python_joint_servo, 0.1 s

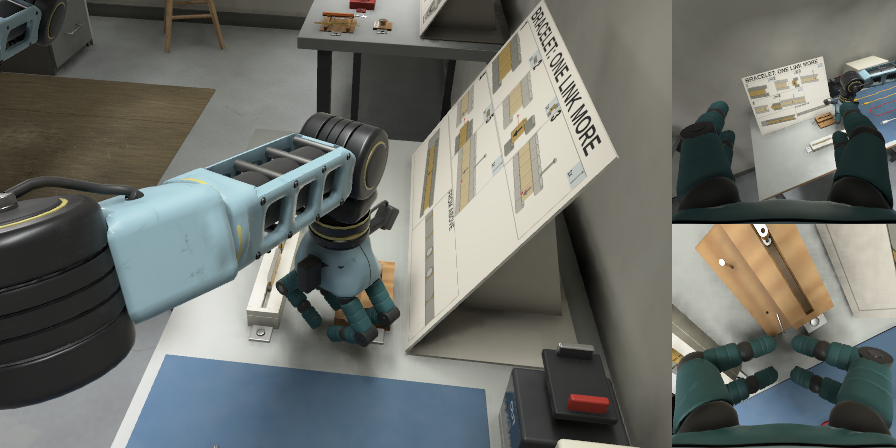R joints 106 16 -112 75 -71 77 -78, 531 -57 15, 0 0 -100, 68 -73 0, 12, tips 19 -14 109, 19 14 109, -19 14 109, -19 -14 109. L joints 16 75 50 126 105 -80 94, 386 309 393, 84 -46 -30, -51 -85 -15, 112, tips 19 66 131, 19 -66 131, -19 -66 131, -19 66 131. Torso joints 592. Base. Camera 461 -543 527, 11 79 -60, 99 -11 3
right.servo_j([1.847, 0.273, -1.959, 1.316, -1.232, 1.349, -1.363])
right.gripper.move(0.012)
right.move_thumb(0.019, -0.014, 0.109)
right.move_index(0.019, 0.014, 0.109)
right.move_middle(-0.019, 0.014, 0.109)
right.move_ring(-0.019, -0.014, 0.109)
left.servo_j([0.280, 1.305, 0.874, 2.202, 1.827, -1.396, 1.640])
left.gripper.move(0.112)
left.move_thumb(0.019, 0.066, 0.131)
left.move_index(0.019, -0.066, 0.131)
left.move_middle(-0.019, -0.066, 0.131)
left.move_ring(-0.019, 0.066, 0.131)
torso.move(0.592)
base.move(0.000, 0.000, 0.000)

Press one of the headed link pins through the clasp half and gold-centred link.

right.servo_j([1.839, 0.272, -1.963, 1.318, -1.239, 1.339, -1.360])
right.gripper.move(0.013)
